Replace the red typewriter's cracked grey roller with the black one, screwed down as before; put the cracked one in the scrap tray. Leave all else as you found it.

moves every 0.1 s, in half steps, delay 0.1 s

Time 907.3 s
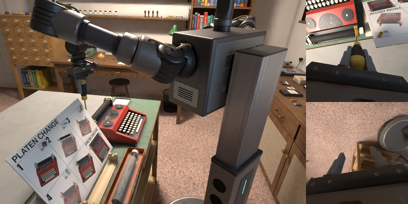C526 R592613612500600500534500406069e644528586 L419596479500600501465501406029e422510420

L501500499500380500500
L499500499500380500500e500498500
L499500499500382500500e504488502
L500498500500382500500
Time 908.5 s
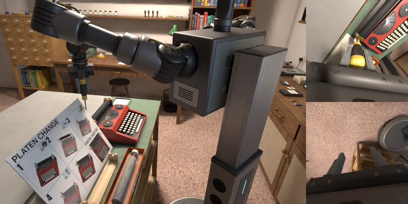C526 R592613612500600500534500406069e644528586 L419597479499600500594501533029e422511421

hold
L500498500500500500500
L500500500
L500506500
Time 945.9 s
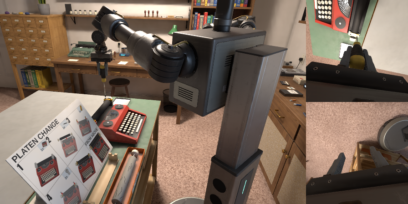C526 R592613612500600500534500406069e644528586 L430597542500600500401500490029e452518485

L500498500500382500500e499498499
L499500499500384500500e497498497
L499500499500382500500e499500499
L500500500500380500500e500500500
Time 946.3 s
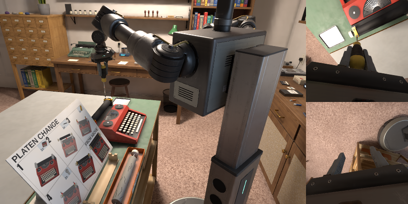C526 R592613612500600500534500406069e644528586 L429597542500600500443500418029e452518484

L501498499500380500500e500498500
L501498499500382500500e500498500
L501500499500382500500e499498499
L500500500500380500500e501498501
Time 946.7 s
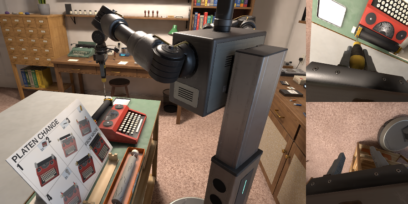C526 R592613612500600500534500406069e644528586 L430597542500600500515500401029e452518484

L499500499500382500500e500498500
L500498500500382500500e501502501
L501498499500380500500e500500500
L501500499500380500500e501500501
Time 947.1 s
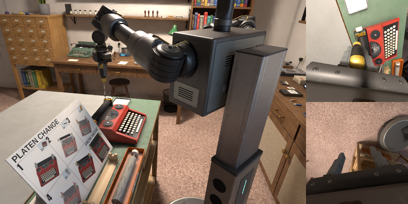C526 R592613612500600500534500406069e644527586 L430597542500600500590500457029e452518484

L500500500500382500500e501500501
L500498500500382500500e503500503
L500498500500390500500e503496500
L501500499500428500500
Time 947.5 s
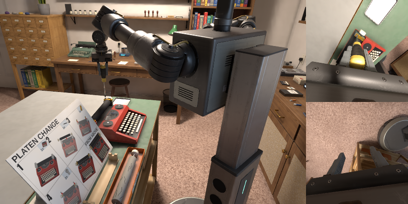C526 R592613612500600500534500406069e644527586 L430597542499600500592501539029e452518485

L501500499500472500500
hold
hold
L500504500
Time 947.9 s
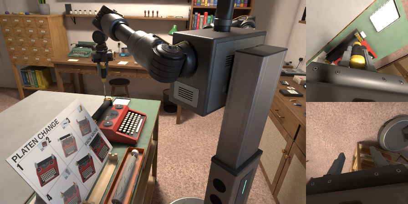C526 R592613612500600500534500406069e644527586 L430597542499600500587501550029e452518485

L500508500
L500510500
L500508500500508500500
L500504500500548500500
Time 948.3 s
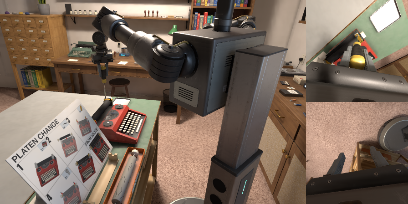C526 R592613612500600500534500406069e644527586 L430599542499600500588501548029e452519485

L501502499500590500500
L501502499500614500500
L499502499500618500500e500490497
L499502499499620499500e500500500
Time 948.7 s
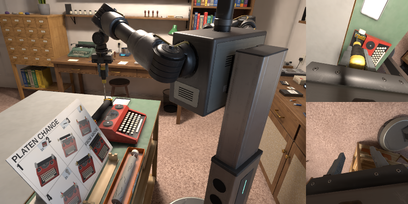C526 R592613612500600500534500406069e644528586 L430599542499600500597501476029e452516483

L500502500499620499500e500502500
L500502500500618500500e500500500
L500502500500618500500e500502500
L500502500500618500500e499506501
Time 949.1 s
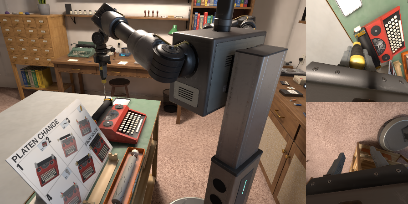C526 R592613612500600500534500406069e644528586 L430599542500600500544500410029e452516484

L500502500500618500500
L499502501500620500500e499502499
L499502501501618499500e497506500
L499502501501618499500e497504500
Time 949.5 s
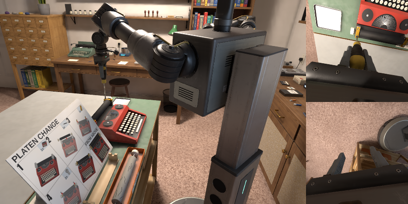C526 R592613612500600500534500406069e644527586 L430599542500600500470500404029e452516484

L500502500501618499500e499502501
L500502500500618500500e500502500
L500502500500620500500e500504500
L500502500501620499500e500502503
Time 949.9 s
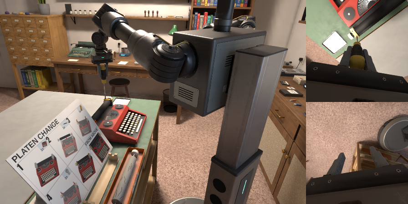C526 R592613612500600500534500406069e644528586 L430599542500600500404500471029e452516484

L500502500501618499500e500500503
L501502501501618499500e500502503
L501502501501618499500e500504503
L501502501500620500500e501500501
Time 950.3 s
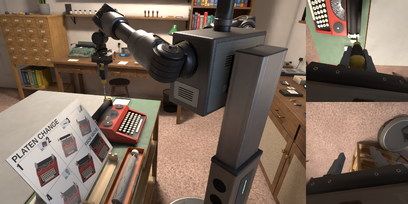C526 R592613612500600500534500406069e644527586 L429599542500600500415500553029e453516484

L501500501500612500500e500498500
L500498500500572497500
L500492500500526497500
L501488499
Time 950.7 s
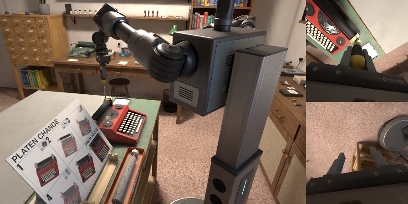C526 R592613612500600500534500406069e644527586 L429599543500600499455501589029e453516485

L503486500500492500500
L501492499500452500500
L500496500500408500500
L497500500500386500500
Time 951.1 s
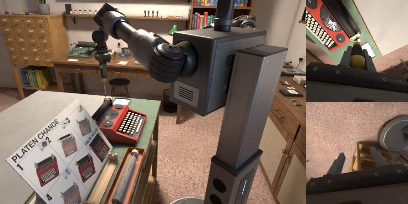C526 R592613612500600500534500406069e644527586 L430597542500600499436501576029e453516485

L499500499500382500500e497514503
L499500499500382500500e497502497
L500498497500382500500e497496497
L501498499500380500500e497496497
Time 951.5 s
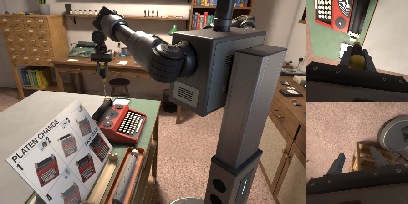C526 R592613612500600500534500406069e644528586 L429597542501600500400501501029e452519485

L500498500500382500500e497498497
L499500499499382501500e500502500
L499500499499380501500e500496497
L501500499500382500500e497496497
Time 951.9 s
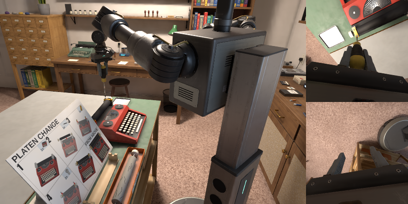C526 R592613612500600500534500406069e644528586 L429597542500600500443500418029e452518484

L501498499500380500500e497500497
L501498499500382500500e499502499
L500500500500382500500e500500500
L500500500500380500500e500498500
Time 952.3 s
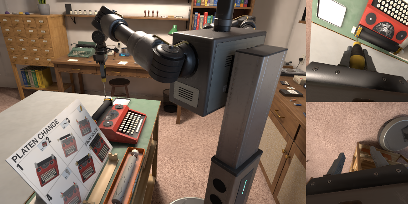C526 R592613612500600500534500406069e644528586 L430597542500600501525500403029e452518484

L500500500500382500500e500498500
L501498499500382500500e501500501
L500498497500380500500e501500501
L500500500500382500500e503502503
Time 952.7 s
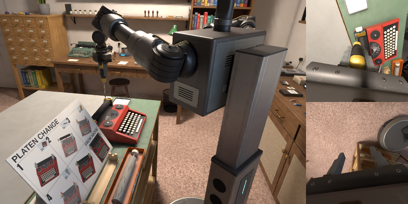C526 R592613612500600500534500406069e644527586 L430597542500600500585500447029e452518484

L500500500500380500500e503498503
L500500500500380500500e504500504
L501498499500390500500e501500501
L501498499500430500500
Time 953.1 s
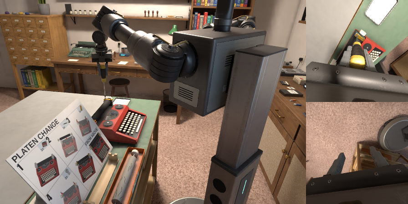C526 R592613612500600500534500406069e644527586 L430597542499600500592501539029e452518485

L500498500500474500500
L500500500
hold
hold
L500504500
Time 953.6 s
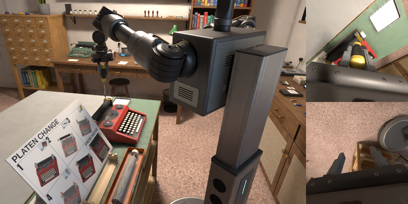C526 R592613612500600500534500406069e644527586 L430597542500600500587501550029e452518485

L499508499
L499510499
L500510500500506500500
L500506500500546500500
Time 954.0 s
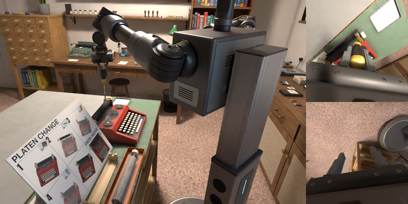C526 R592613612500600500534500406069e644527586 L430598542499600500587501550029e452519485

L501502499500592500500
L500502497500614500500
L499502499500620500500
L499502499500618500500e500492497
